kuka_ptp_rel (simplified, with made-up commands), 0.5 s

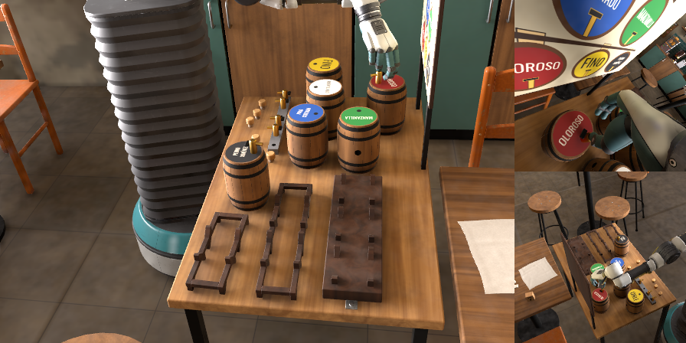R joints 56 13 32 -26 -73 69, 620 -464 199, 0 1 -100, 27 -96 -1, 34, tips 15 22 124, 24 71 125, 6 71 125, -10 40 66, -21 39 60. Torso joints 427. Base. Camera 235 -1785 918, 1 80 -60, 99 -8 -10

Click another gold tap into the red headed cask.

PTP_REL {A1 0.42, A2 0.00, A3 -1.45, A4 -0.18, A5 0.93, A6 0.44}
GRIP(33.3)
